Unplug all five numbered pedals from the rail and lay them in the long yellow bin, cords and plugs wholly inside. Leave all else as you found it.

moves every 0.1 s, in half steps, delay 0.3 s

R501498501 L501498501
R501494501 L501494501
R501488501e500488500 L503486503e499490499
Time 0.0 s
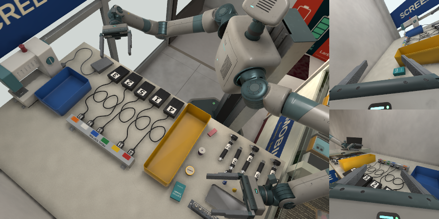C561 R452700436508513401401514494128e513737529 L552700276400508504507538592128e681643302

R503476503e500476500 L503474503e500478500
R503460503e501462499 L503460503e499462499
R503448503e500450500 L503446503e499450499
R503434503e497440500 L501434501e499438501
R501430501e496436498 L501428501e500434503
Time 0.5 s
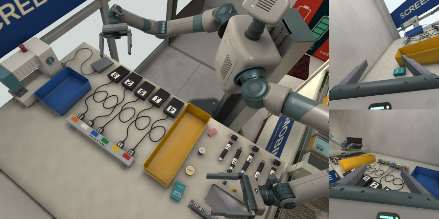C561 R452699436508513401401514494128e513735529 L552699276400508504507538592128e681642302

R501428501e496436498 L501428501e499434501
R501432501e497438500 L503434503e499438501
R503438503e500442500 L503440503e499444499
R503442503e500442500 L503440503e499444499
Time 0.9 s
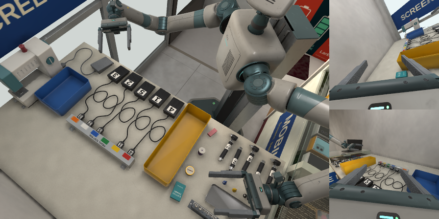C561 R452690436508513401401514494128e512727529 L552690276400508504507538592128e681633302

R503440503e500442500 L501440501e499444499
R501442501e500444500 L501440501e499446499
R501444501e500446500 L501444501e500448497
R501444501e499446499 L503442503e499446499
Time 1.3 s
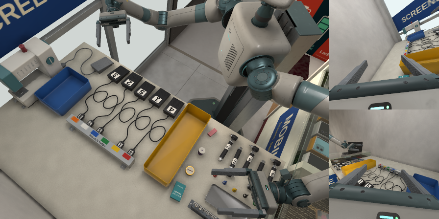C561 R452680436508514401401514494128e512717529 L552680276400508504507538592128e681623303

R503444503e501446499 L503444503e500448497
R503442503e501444499 L503440503e499444499
R503442503e501442499 L503442503e500444497
R503438503e499440499 L501438501e499442499
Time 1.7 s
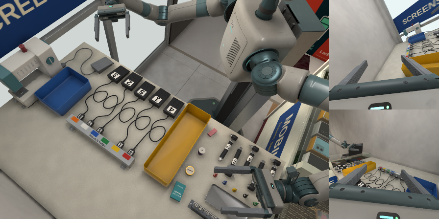C561 R452671436508514401401514494128e512709529 L552671276400508504507538592128e681615303

R501440501e499442499 L501440501e499444499
R501442501e500444500 L501442501e499446499
R501444501e500444500 L503444503e499446499
R503448503e501446499 L503448503e499450496
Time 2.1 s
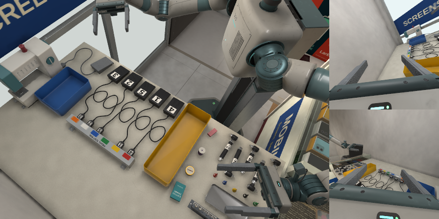C561 R452662436508514401401514494128e512700529 L552663276400508504507538592128e681606302

R503456503e504452499 L503456503e499456493
R503470503e504466499 L503468503e499470493
hold
hold
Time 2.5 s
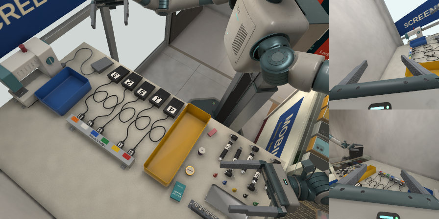C561 R452654436508514401401514494128e512691529 L552654276400508504507538592128e681597302

hold
hold
R501492510 L490498504
R502488520 L473502506501500501496
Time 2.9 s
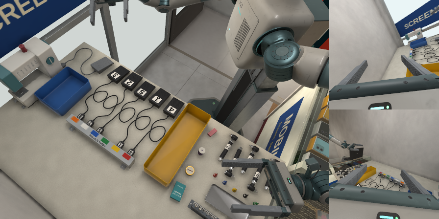C561 R452650436508514401401514494128e513687529 L552651276400508504507538592128e681593302

R500478538 L443510509
R500472552 L416516513503498503497
R498466565 L391522515506496503500
R499464566 L373526517506496503497e456638424
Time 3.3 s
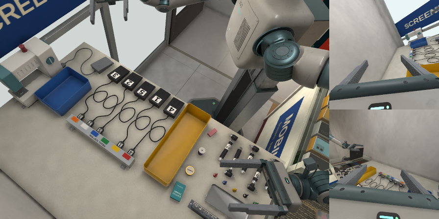C561 R452649437508513401401514494128e513687529 L550651276400508504507538592124e681594301

R499468558 L366528518506496503500e436642420
R500476544 L361528521506498503496e411620416
L359530522506498503500e385586416
L359530522506498500497
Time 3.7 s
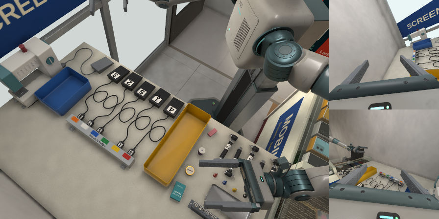C561 R451645446508514401401514494128e513683534 L533655278400506503504535593118e676608291

L359530519504496502500
L361530518504496502496
L359532517506494503500
L359534517506494503497
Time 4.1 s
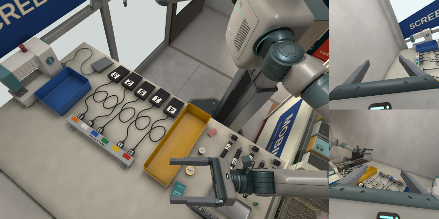C561 R451643450508514401401514494128e513681536 L511659280400504502503533594111e660624278

L359532517506494503500
L359532517506494503496
L359530517506494503500
L359532517506494503497
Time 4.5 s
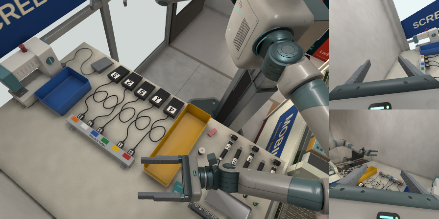C561 R451643450508514401401514494128e513681537 L489664283400502501501530595104e636627268

L361532518506494503500
L362532519507494502495e347534512
L363532527510492499500e347526520
L366532535511488495495
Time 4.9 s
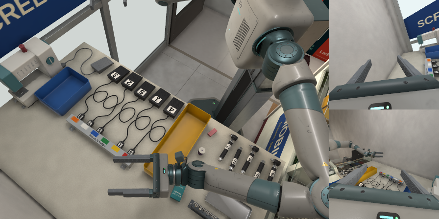C561 R451643450508514401401514494128e513681537 L466669285400500498499527596097e611633265

L372532551515482489500
L382534564519478485495
L397536577522474480500
L414536586523470475496
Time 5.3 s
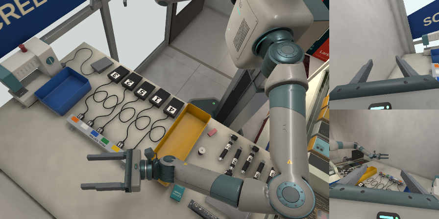C561 R451643450508514401401514494128e513681537 L444675289400501495495522597087e588638267

L432534591525468471500
L449532595525466468496
L466528595525468465500e379474572
L477526595525468465496e387470575
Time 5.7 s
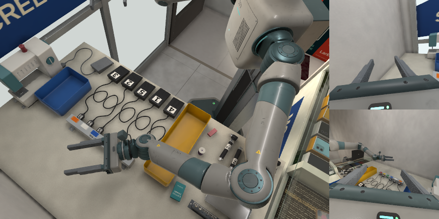C561 R451643450508514401401514494128e513681537 L428680300402512482484511598078e566639274

Re497500494 L487524594525468465500e391470580
L494522596525468465497e398472582
L497522596524470467500
L498518598524470467496
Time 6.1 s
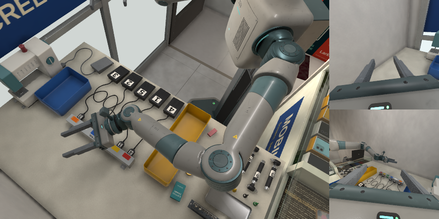C561 R451643450508513401401514494128e513681537 L421685315410532469468502595070e547636284

L500518596525468468500
L501518598527468467497
L504520598527468467500
L504522598525470465496
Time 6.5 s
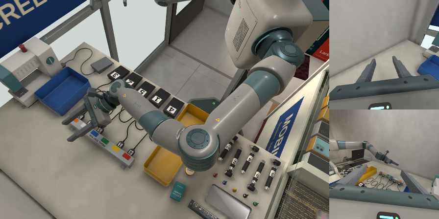C561 R451643450508513401401514494128e513682537 L420689329423551461453496588063e532632296

L502526599525470468500
R503498500 L502532599525470468497
L504540601525470468500
L504550601525470468496
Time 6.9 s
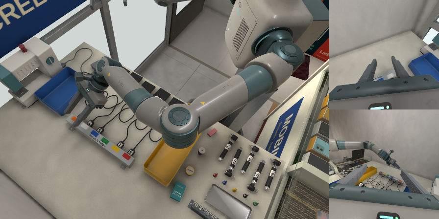C561 R451643451508513401401514494128e513682537 L419692344441569458438494578056e520631311

L504570598525470468500e450532629
L504588592524472470500
L505602572519478477500
L507608551513486485500
